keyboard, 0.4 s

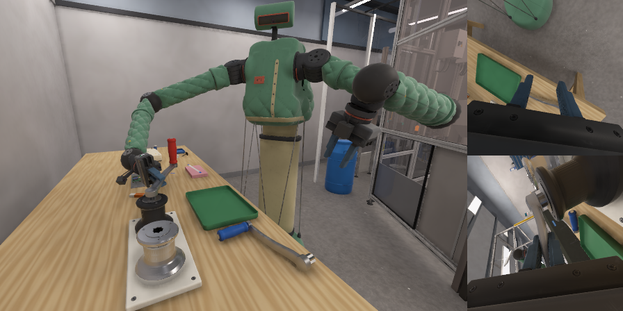R -236 248 647, 73 16 -67, 2 97 25, 13. L 287 153 573, -15 93 34, 53 36 -77, 42. Camera 394, 0 25 97, 100 0 0

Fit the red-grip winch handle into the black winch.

R> f11 x13
